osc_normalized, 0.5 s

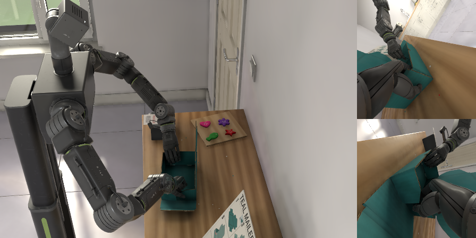R 431 -110 29, 48 -4 -88, 10 99 1, 0, tips 6 34 103, 14 42 105, 5 38 53, -9 36 47, -18 35 43. L 406 109 25, 24 -16 -96, 9 99 -14, 14, tips 14 -35 101, 18 -61 105, 3 -62 104, -11 -61 102, -23 -72 92. Base. Camera 363 -1424 1397, 4 80 -60, 100 -6 -2

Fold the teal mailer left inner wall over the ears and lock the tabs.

[0.014, -0.001, 0.043, 0.000, 0.000, 0.000, 1.00, 0.000, 0.000, 0.000, 0.000, 0.000, 0.000, 0.000, 0.000, 0.000, 0.000, 0.000, 0.000, 0.000, 0.000, 0.000, 0.003, -0.002, -0.005, 0.167, -0.018, -0.007, 1.00, 0.001, 0.007, 0.005, 0.001, 0.009, -0.001, 0.000, 0.000, 0.000, -0.001, 0.019, -0.002, 0.000, 0.000, 0.000, 0.000, 0.000, 0.000]
